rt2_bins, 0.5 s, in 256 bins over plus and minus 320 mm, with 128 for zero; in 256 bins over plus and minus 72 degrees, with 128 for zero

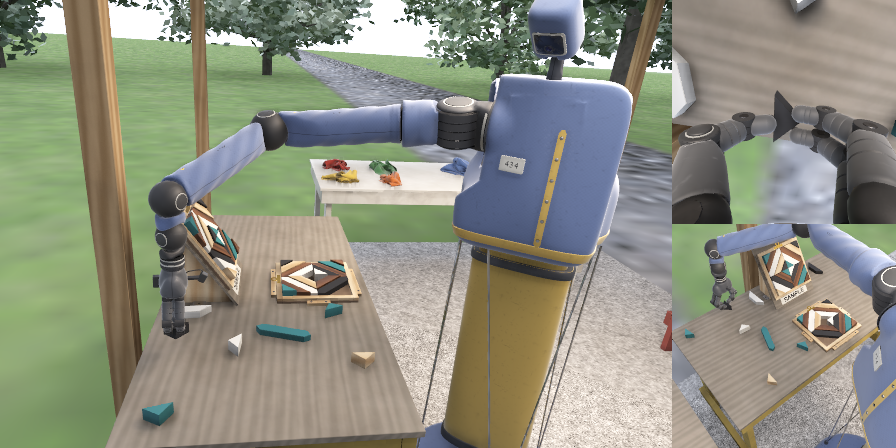R 710 -751 927, 1 -1 -100, 73 69 -1, 17, tips 0 -21 159, 15 18 160, -15 18 160. Base. Camera 1479 120 1659, -83 -44 -35, -49 87 6

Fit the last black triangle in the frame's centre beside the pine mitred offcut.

0 75 137 130 129 128 184 252 128 128 128 128 128 128 128 128 128 128 128 128
